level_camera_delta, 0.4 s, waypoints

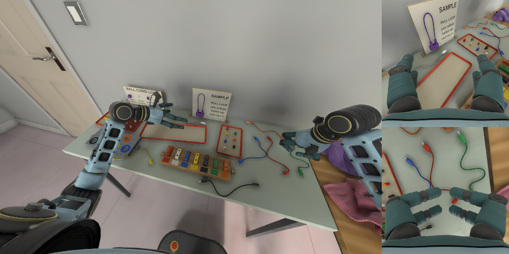R 401 421 292, 5 96 28, 85 10 -51, 11, tips 19 -13 107, 19 14 107, -19 14 107, -19 -14 107. L -69 371 443, 74 47 47, 53 0 -85, 112, tips 19 66 131, 19 -66 131, -19 -66 131, -19 66 131. Base. Camera 515, 0 71 70, 100 0 0

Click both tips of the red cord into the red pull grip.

R521550474488521495502t500499501i500500501m500500501r500500501 L500500500t500500500i500500499m500500500r500500500
